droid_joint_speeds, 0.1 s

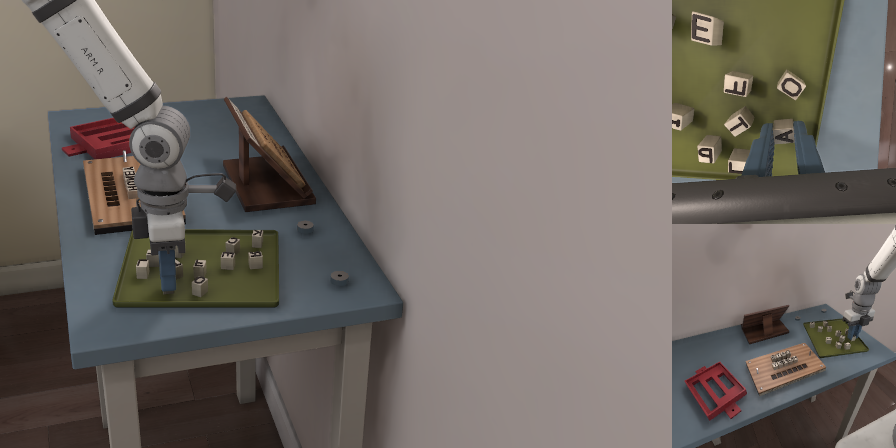R joints 19 27 120 0 33 -15, 482 -147 890, -1 0 -100, -6 -100 0, 19. Torso joints 496. Base. Camera 368 -1226 1596, 28 82 -49, 95 -30 5

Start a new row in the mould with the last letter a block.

[-0.02, -0.24, 0.07, 0.05, 0.09, 0.15, 0.92, 0.000, 0.000, 0.000, 0.00]
